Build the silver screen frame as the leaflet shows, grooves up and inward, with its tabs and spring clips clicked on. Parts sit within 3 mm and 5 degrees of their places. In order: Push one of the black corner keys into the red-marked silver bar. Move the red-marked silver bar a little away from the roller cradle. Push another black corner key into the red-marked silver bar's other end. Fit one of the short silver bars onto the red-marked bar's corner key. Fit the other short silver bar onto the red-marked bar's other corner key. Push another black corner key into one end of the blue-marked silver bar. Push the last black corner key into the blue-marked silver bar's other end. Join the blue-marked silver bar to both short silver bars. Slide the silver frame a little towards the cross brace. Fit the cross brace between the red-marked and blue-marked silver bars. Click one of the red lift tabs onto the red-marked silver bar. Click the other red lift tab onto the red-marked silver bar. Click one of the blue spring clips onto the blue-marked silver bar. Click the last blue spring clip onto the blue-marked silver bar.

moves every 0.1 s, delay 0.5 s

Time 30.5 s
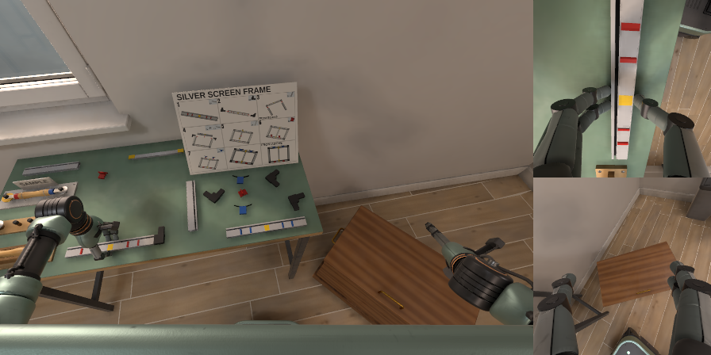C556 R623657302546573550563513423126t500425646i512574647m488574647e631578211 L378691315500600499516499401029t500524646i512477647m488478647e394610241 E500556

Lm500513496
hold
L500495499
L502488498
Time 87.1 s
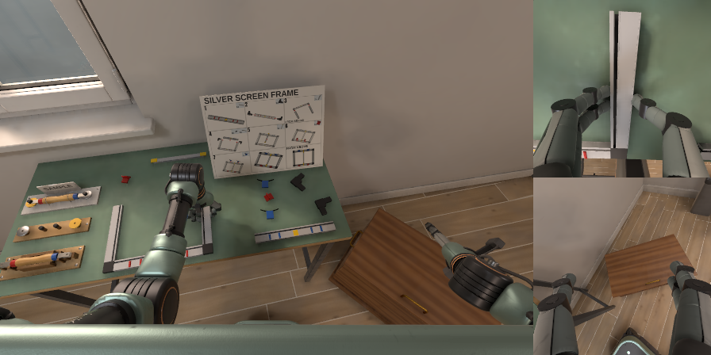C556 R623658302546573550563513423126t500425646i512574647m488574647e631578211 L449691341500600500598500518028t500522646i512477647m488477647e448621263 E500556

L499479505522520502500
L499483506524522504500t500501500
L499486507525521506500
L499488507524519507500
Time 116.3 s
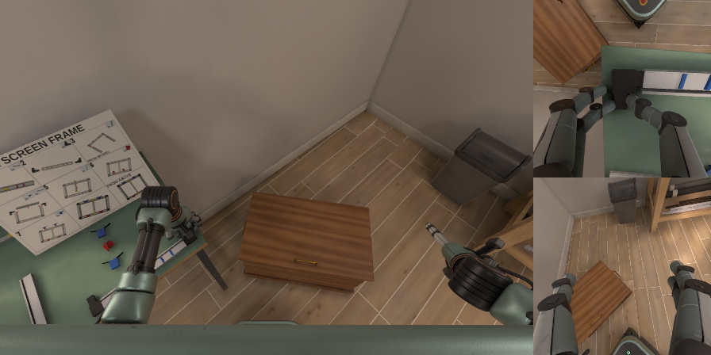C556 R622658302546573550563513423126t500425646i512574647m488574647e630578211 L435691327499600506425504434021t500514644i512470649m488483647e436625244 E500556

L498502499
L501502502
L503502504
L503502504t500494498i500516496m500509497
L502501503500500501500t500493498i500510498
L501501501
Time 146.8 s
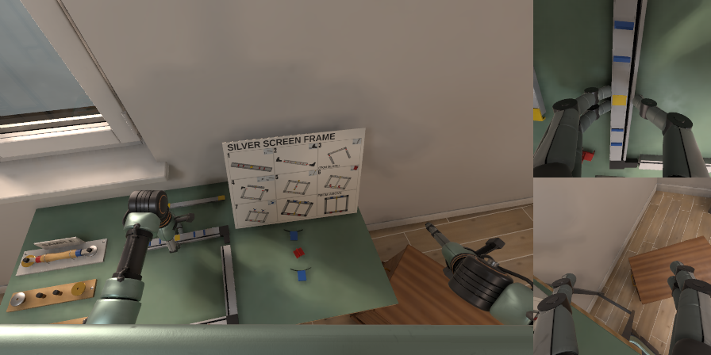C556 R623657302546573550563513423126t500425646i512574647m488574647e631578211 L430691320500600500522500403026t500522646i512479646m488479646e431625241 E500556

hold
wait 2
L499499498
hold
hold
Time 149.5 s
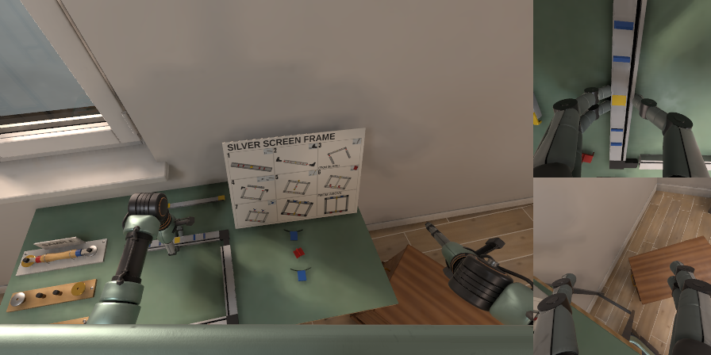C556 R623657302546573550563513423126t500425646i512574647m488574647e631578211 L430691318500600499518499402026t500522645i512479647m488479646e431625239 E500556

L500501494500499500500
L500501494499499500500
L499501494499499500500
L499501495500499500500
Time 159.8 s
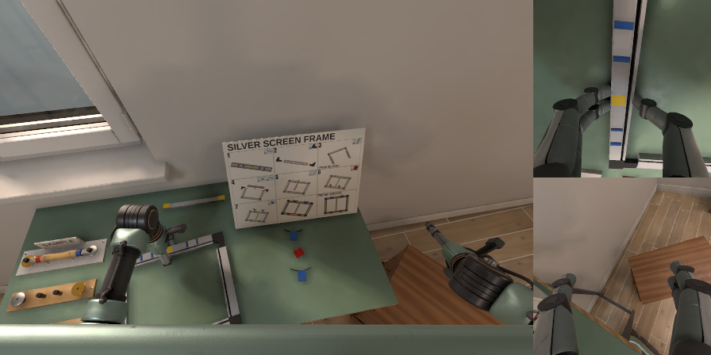C556 R623657302546573550563513423126t500425646i512574647m488574647e631578211 L426691311500600500533500406026t500522645i512479647m488478646e426624231 E500556

L500501494
L500501495
hold
hold
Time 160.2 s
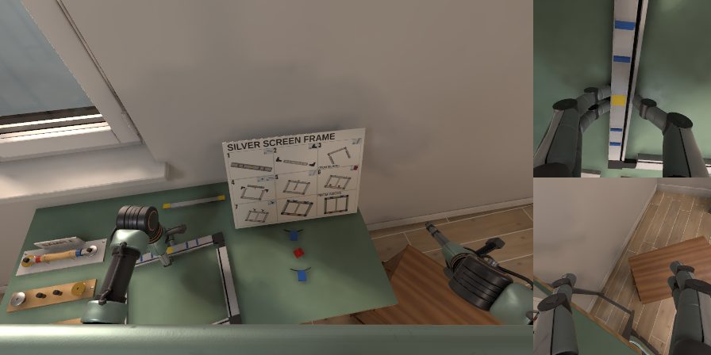C556 R623658302546573550563513423126t500425646i512574647m488574647e631578211 L426692310499600500534500406026t500522645i512479647m488478647e426624230 E500556

hold
hold
hold
hold
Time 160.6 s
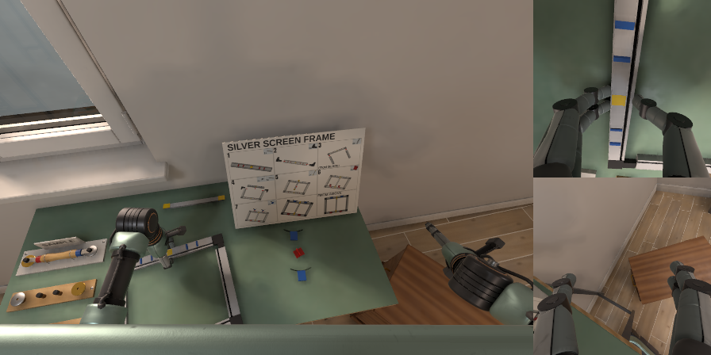C556 R623657302546573550563513423126t500425646i512574647m488574647e631578211 L426692308499600500535500406026t500522645i512479647m488478647e426624229 E500556

Lt500493498i500505499m500506499
L499500498499501499500t500501500i500501500m500501500
L499499499499502499500t500502500i500498500m500498500
L499499500499502499500t500503500i500497500m500497500
L499499500499502499500t500503500i500496500m500496500
L499498500499502500500i500496500m500496500
Lt500502500
hold
Lt500501500
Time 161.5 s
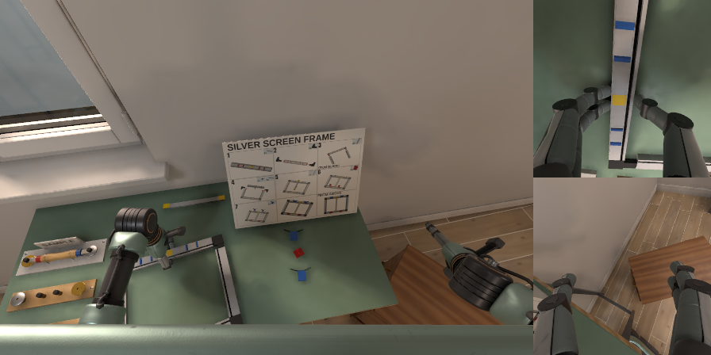C556 R623657302546573550563513423126t500425646i512574647m488574647e631578212 L426691308500600499534499406029t500524646i512478647m488478647e425624230 E500556

Lt500501500
L499500499t500495500i500505500m500505500
L500502499
L500503499t500495500i500505500m500505500
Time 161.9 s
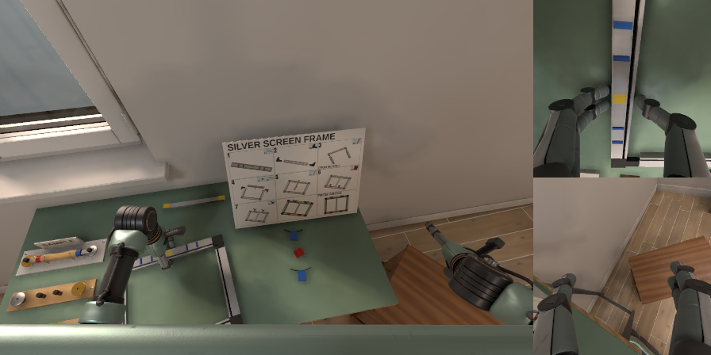C556 R623657302546573550563513423126t500425646i512574647m488574647e631578211 L426691308500600498531498405037t500527646i512473647m488473647e425624231 E500556

Lt500495500i500505500m500505500
L500502498500499499500t500499500i500501500m500505500
Lt500496499i500503499m500503499
Lt500490497i500507498m500507498
Lt500485494i500511496m500511496
Lt500484494i500512496m500512496
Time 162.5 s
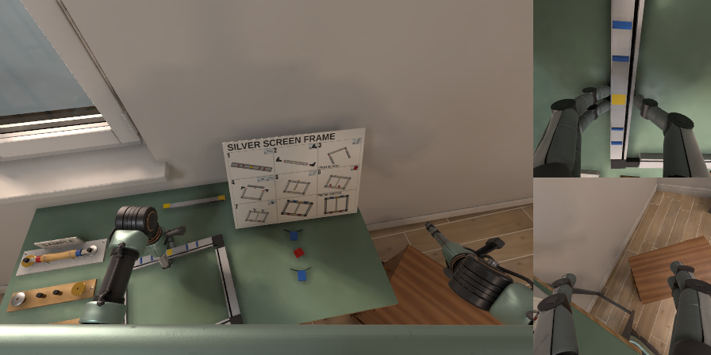C556 R623657302546573550563513423126t500425646i512574647m488574647e631578212 L426692309500600498531498405030t500523646i512477647m488477647e425624231 E500556

hold
hold
L499500498
L499499499
L499498500
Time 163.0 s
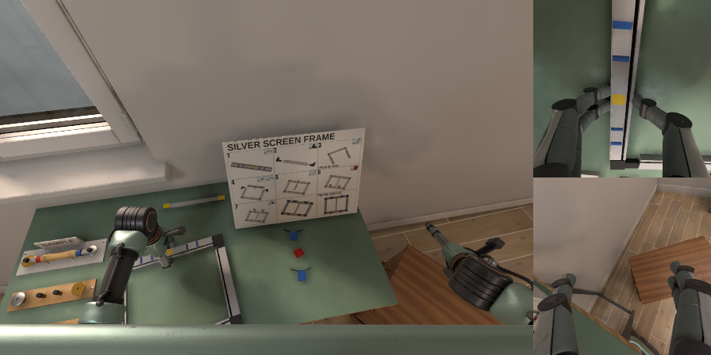C556 R623657302546573550563513423126t500425646i512574647m488574647e631578211 L426692309501600499532499405026t500521645i512478646m488478646e425624230 E500556

L499497501
L500497501
hold
L501499500
hold
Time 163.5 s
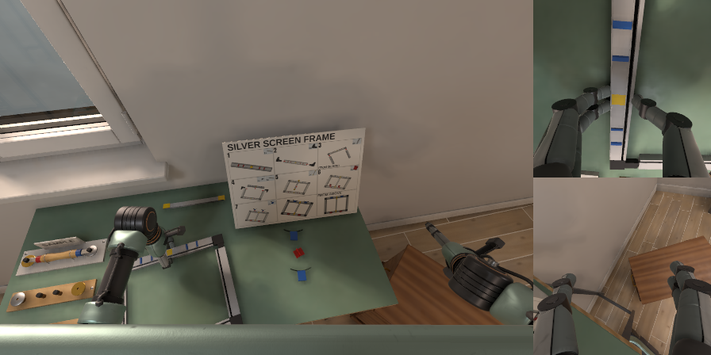C556 R623657302546573550563513423126t500425646i512574647m488574647e631578211 L426691309501600498532498405026t500521645i512478646m488478646e425624231 E500556

L501500500
L500501500
L500501500
L499501499
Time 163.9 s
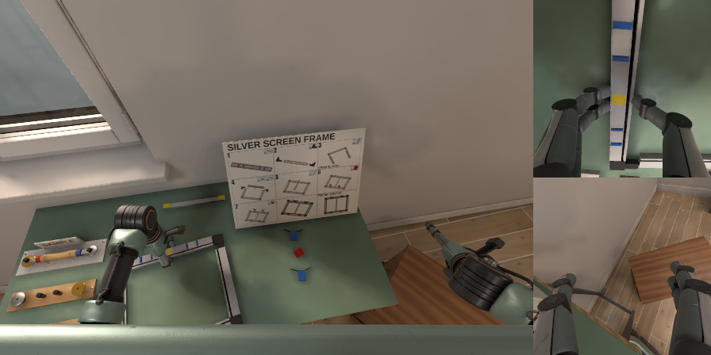C556 R623657302546573550563513423126t500425646i512574647m488574647e631578211 L426691309501600498532498405026t500521645i512478646m488478646e425624231 E500556

hold
hold
hold
hold
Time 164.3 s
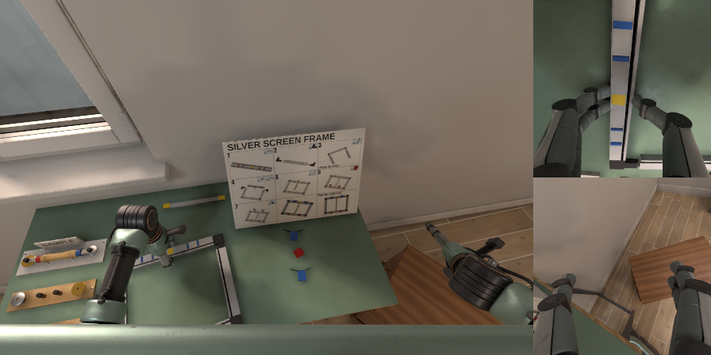C556 R623657302546573550563513423126t500425646i512574647m488574647e631578211 L426691309501600498532498405026t500521645i512478646m488478646e425624231 E500556

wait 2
L500500497500499500500
hold
L500500497500499500500
L500501497500499500500
L500501497500499500500
L499501497
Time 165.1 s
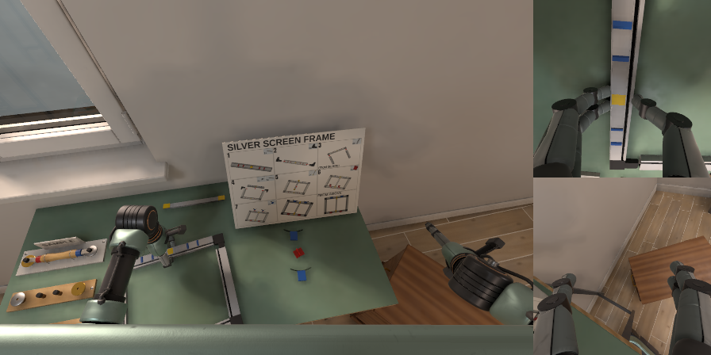C556 R623657302546573550563513423126t500425646i512574647m488574647e631578211 L426692309501600498532498405026t500521645i512478646m488478646e425624231 E500556

L499501497499499499500
hold
hold
L499501498500500500500
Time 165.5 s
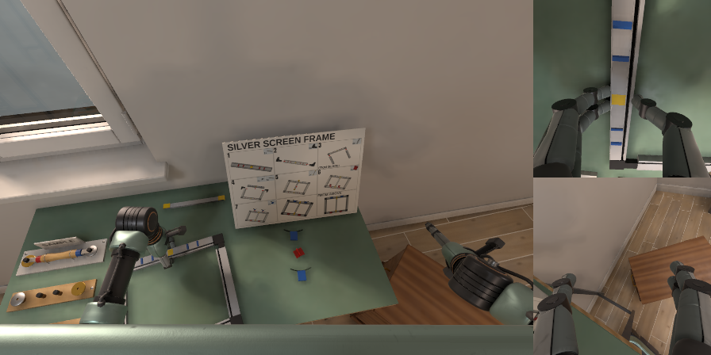C556 R623657302546573550563513423126t500425646i512574647m488574647e631578211 L426692308501600499534499406026t500521645i512478646m488478646e425624230 E500556

hold
hold
hold
L500501497
L501501495
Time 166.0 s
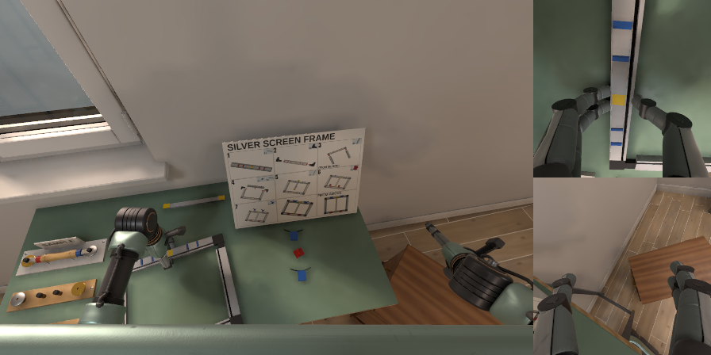C556 R623658302546573550563513423126t500425646i512574647m488574647e631578211 L426692308501600499535498406026t500521645i512478646m488478646e425624230 E500556

L501501494500499500500
L501501494
L501501494
L501501494
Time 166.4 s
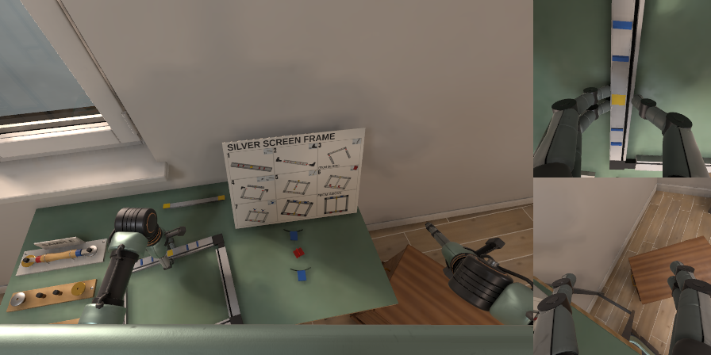C556 R623658302546573550563513423126t500425646i512574647m488574647e631578211 L426692308501600499535499406026t500521645i512478646m488478646e425624230 E500556

L500501494
L500501494
L500501494499499499500
L501501495
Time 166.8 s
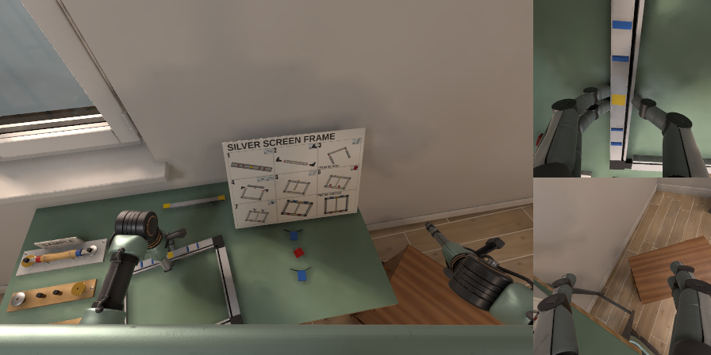C556 R623657302546573550563513423126t500425646i512574647m488574647e631578212 L427692306501600499535499406026t500521645i512478646m488478646e425624228 E500556

L500501496
L500501497500500500500
hold
hold
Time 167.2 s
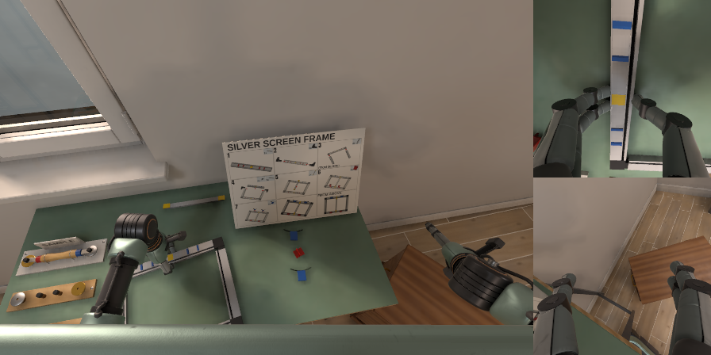C556 R623657302546573550563513423126t500425646i512574647m488574647e631578211 L427692304501600499535499407026t500521645i512478646m488478646e425624226 E500556

hold
L500501498
L500501497500501500500
hold
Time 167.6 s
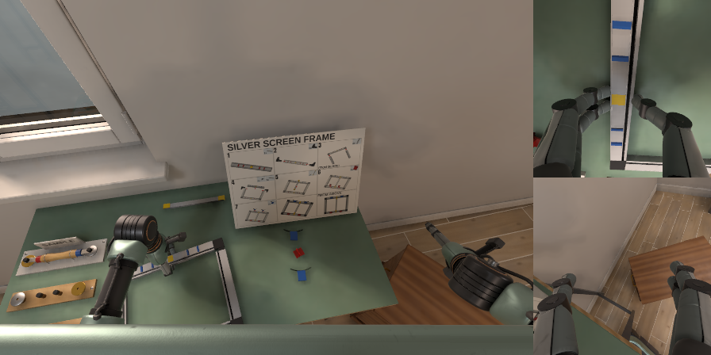C556 R623657302546573550563513423126t500425646i512574647m488574647e631578211 L428692303501600499536499407026t500521645i512478646m488478646e425624225 E500556

L500501497500502500500
L500501497
hold
L500501498
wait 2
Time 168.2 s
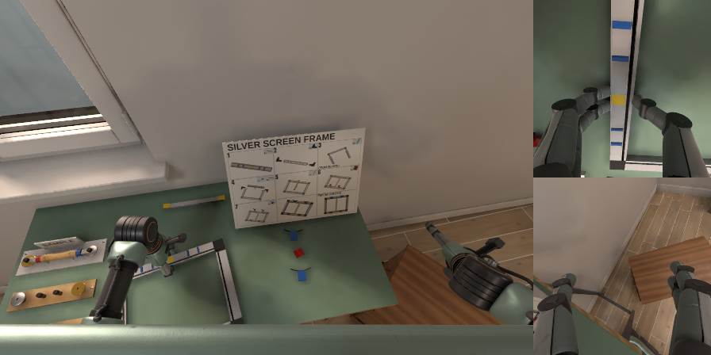C556 R623657302546573550563513423126t500425646i512574647m488574647e631578211 L428692303501600500535499406026t500521645i512478646m488478646e426624224 E500556

hold
hold
L500500499t500492498i500506499m500506499
Lt500501500i500501500m500501500
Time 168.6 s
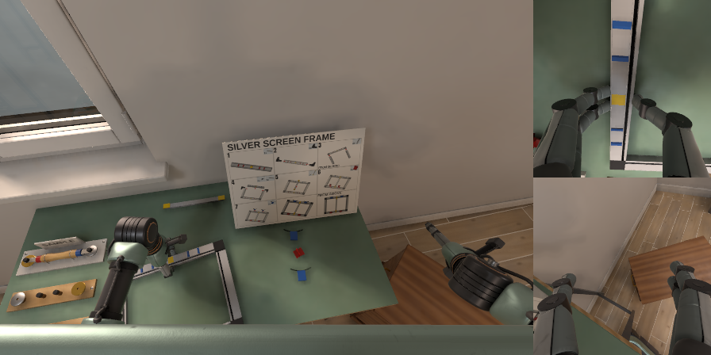C556 R623657302546573550563513423126t500425646i512574647m488574647e631578212 L428692302501600500534499406026t500521645i512478646m488478646e426624224 E500556

L499499499t500502500i500498500m500499500
L499498499t500502500i500497500m500497500
L499493500500501500500t500503500i500496500m500496500
L500487499502501500500t500508500i500492500m500492500
L502479494511500501500t500512500i500490500m500490500
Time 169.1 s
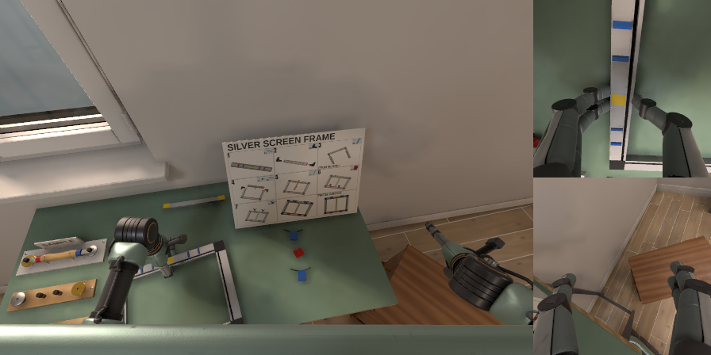C556 R623657302546573550563513423126t500425646i512574647m488574647e631578212 L428692302501600500534499406027t500522645i512478646m488478646e426624224 E500556

L504473489520500503500
L506473485527500504500
L507479485528500504500
L505486490520500502500i500499500m500499500
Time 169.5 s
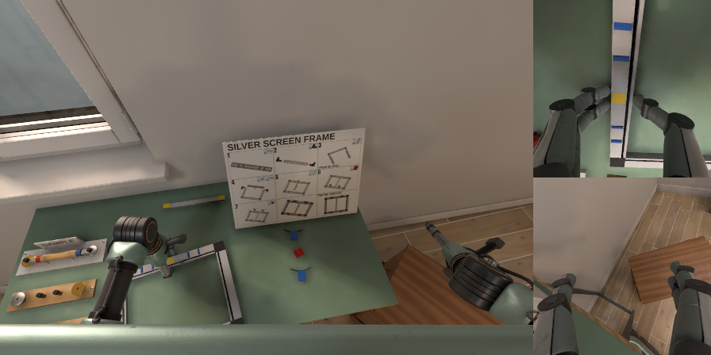C556 R623657302546573550563513423126t500425646i512574647m488574647e631578211 L428689302501600501533500406036t500526646i512474647m488474647e425623223 E500556

L502493496510500501500i500499500
hold
L499501502501500500500
hold
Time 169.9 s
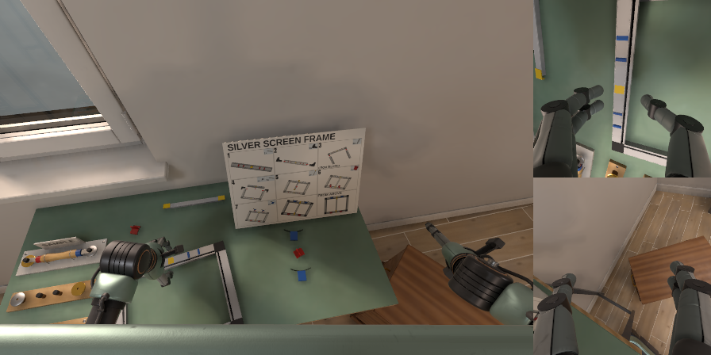C556 R623657302546573550563513423126t500425646i512574647m488574647e631578212 L430679298496595530533530410053t500536646i512466647m488466646e425618206 E500556

L500500499
L500499498
B493498500
B481494500
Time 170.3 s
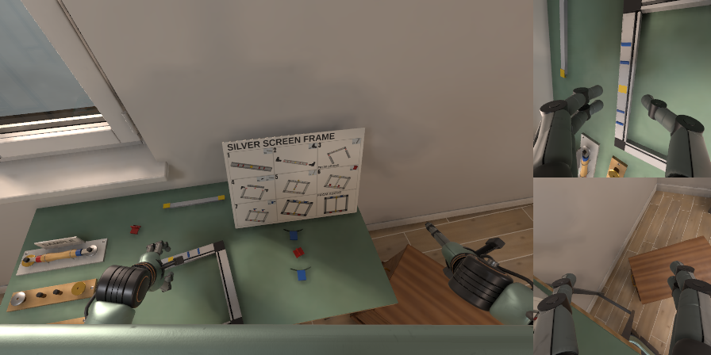C556 R623657302546573550563513423126t500425646i512574647m488574647e631578212 L431677297495590543532543415054t500536646i512465647m488466646e427613194 E500556

B466490499
B456488499
B447485499
B442483499
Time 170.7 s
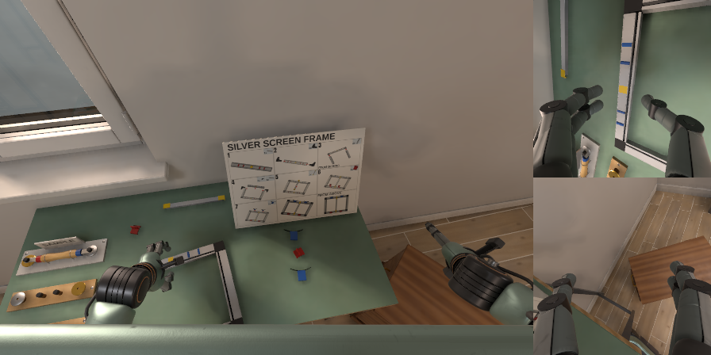C556 R623657302546573550563512423126t500425646i512574647m488574647e631578211 L431677297495590543532543415054t500536646i512465647m488466646e427613193 E500556

B441483499
B443484499
B451486499
B460489499
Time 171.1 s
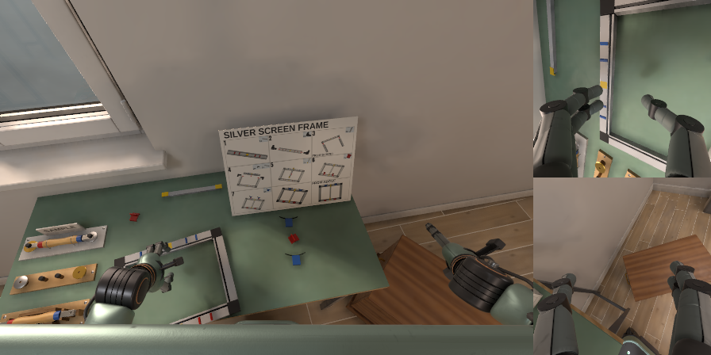C556 R623658301546573550563512423126t500425646i512574647m488574647e630578213 L431677296495590543532542415054t500536646i512465647m488466646e426612194 E500556

B472492499
B485496499
hold
hold
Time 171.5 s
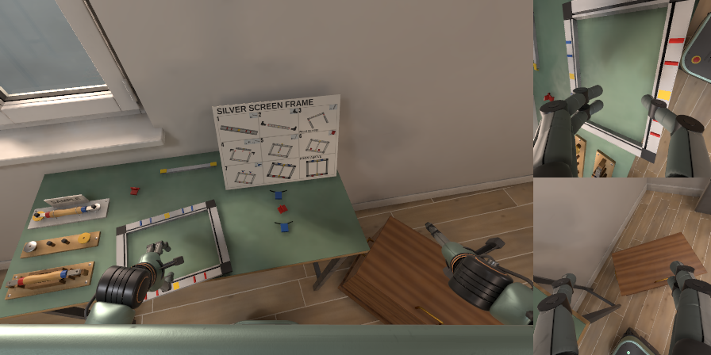C556 R623657303546573550563513423126t500425646i512574647m488574647e630578213 L431676298494590544532543416054t500536646i512465647m488466646e427613195 E500556

hold
hold
hold
hold
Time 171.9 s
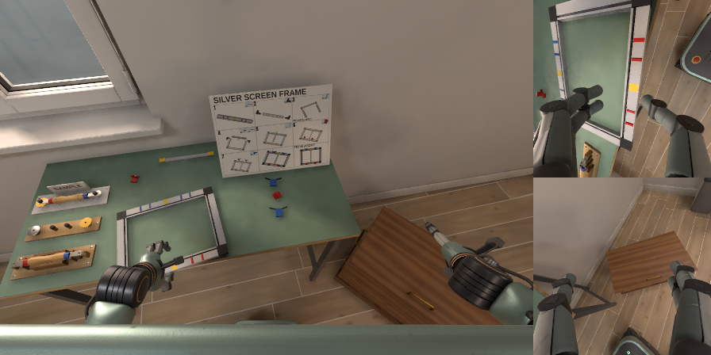C556 R622657303546573550563513424126t500425646i512574647m488574647e630579214 L431676298494590544532543416054t500536646i512465647m488466646e426613196 E500556

hold
hold
hold
L499503502493500499500
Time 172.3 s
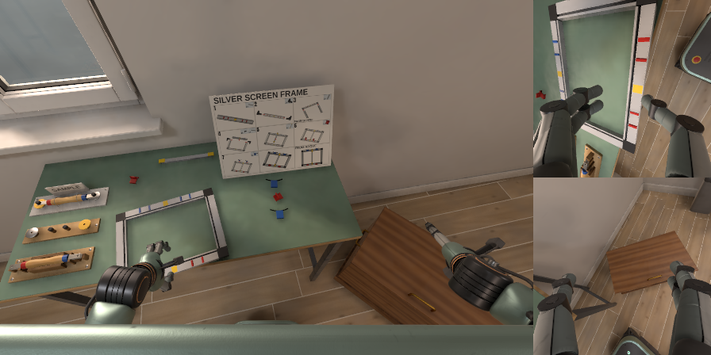C556 R623657302546573550563513423126t500425646i512574647m488574647e631578211 L431677297495590543532543415054t500536646i512465647m488466646e427613193 E500556

L499505503485500498500
L499508506478500497500
L499511506473500497500
L499511506476500497500
